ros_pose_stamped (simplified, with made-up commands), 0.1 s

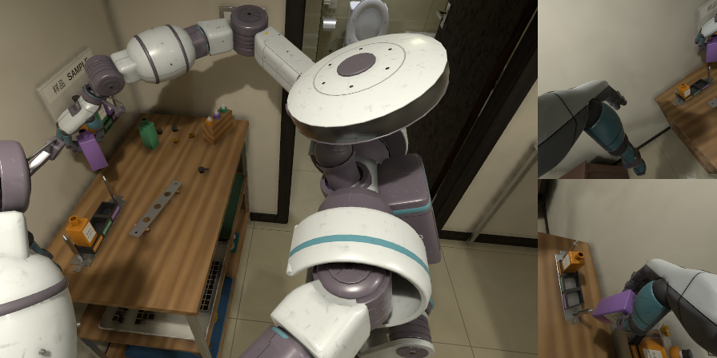R 876 -189 1112, 23 -24 -94, 72 70 -1, 45, tips 21 23 153, 33 89 155, 9 89 154. L 607 307 1306, 0 0 -100, -100 0 0, 119, tips 22 14 152, 30 -130 154, 6 -130 154. Base. Camera 157 497 1761, 14 -70 -70, -98 -20 1
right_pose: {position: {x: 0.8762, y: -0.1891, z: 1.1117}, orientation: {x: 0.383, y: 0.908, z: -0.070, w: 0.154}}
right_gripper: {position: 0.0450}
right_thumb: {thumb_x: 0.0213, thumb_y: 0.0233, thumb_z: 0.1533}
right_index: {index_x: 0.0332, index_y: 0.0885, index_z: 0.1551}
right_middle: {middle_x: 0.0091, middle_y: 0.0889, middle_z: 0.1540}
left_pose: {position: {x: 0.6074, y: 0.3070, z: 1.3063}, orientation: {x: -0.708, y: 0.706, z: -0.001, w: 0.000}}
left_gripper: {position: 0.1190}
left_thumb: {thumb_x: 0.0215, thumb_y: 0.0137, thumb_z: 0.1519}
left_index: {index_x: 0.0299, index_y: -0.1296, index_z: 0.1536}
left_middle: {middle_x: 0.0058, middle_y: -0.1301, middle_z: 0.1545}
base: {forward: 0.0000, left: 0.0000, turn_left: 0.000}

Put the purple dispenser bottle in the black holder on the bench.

right_pose: {position: {x: 0.8738, y: -0.1652, z: 1.1155}, orientation: {x: 0.497, y: 0.851, z: -0.091, w: 0.147}}
right_gripper: {position: 0.0301}
right_thumb: {thumb_x: 0.0222, thumb_y: 0.0377, thumb_z: 0.1508}
right_index: {index_x: 0.0322, index_y: 0.0794, index_z: 0.1535}
right_middle: {middle_x: 0.0088, middle_y: 0.0834, middle_z: 0.1525}
left_pose: {position: {x: 0.6076, y: 0.3070, z: 1.3066}, orientation: {x: -0.708, y: 0.706, z: -0.002, w: 0.000}}
base: {forward: -0.0002, left: 0.0000, turn_left: 0.000}
